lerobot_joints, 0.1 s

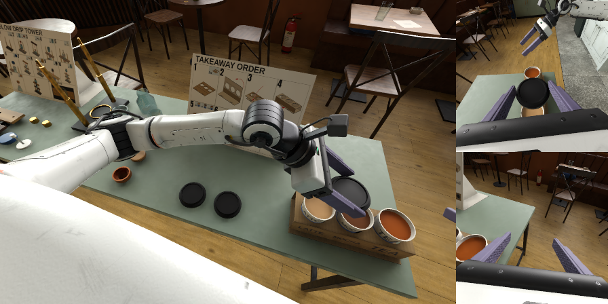R joints -17 51 22 105 -103 48 -27, 509 -445 137, 77 26 -58, 31 -95 -1, 110. L joints 57 23 -68 113 -118 54 2, 411 -138 208, 17 -78 -60, -98 -21 0, 85. Torso joints 374. Base. Head 23 52. Camera 139 29 576, 57 24 -78, 39 -92 0
{"right_j1.pos": -17.4, "right_j2.pos": 51.3, "right_j3.pos": 21.8, "right_j4.pos": 104.7, "right_j5.pos": -103.4, "right_j6.pos": 47.9, "right_j7.pos": -26.8, "right_grip.pos": 86, "left_j1.pos": 56.7, "left_j2.pos": 23.1, "left_j3.pos": -68.3, "left_j4.pos": 112.6, "left_j5.pos": -118.0, "left_j6.pos": 54.0, "left_j7.pos": 2.1, "left_grip.pos": 66, "t1.pos": 373.6, "forward.pos": 0.0, "left.pos": 0.0, "turn_left.pos": 0.0, "pan.pos": 22.8, "tilt.pos": 51.7}

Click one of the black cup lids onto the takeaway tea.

{"right_j1.pos": -17.4, "right_j2.pos": 51.2, "right_j3.pos": 21.9, "right_j4.pos": 104.7, "right_j5.pos": -103.3, "right_j6.pos": 47.9, "right_j7.pos": -27.0, "right_grip.pos": 86, "left_j1.pos": 57.8, "left_j2.pos": 14.2, "left_j3.pos": -70.7, "left_j4.pos": 106.2, "left_j5.pos": -124.9, "left_j6.pos": 54.1, "left_j7.pos": 7.9, "left_grip.pos": 60, "t1.pos": 373.8, "forward.pos": 0.0, "left.pos": 0.0, "turn_left.pos": 0.0, "pan.pos": 22.7, "tilt.pos": 51.6}
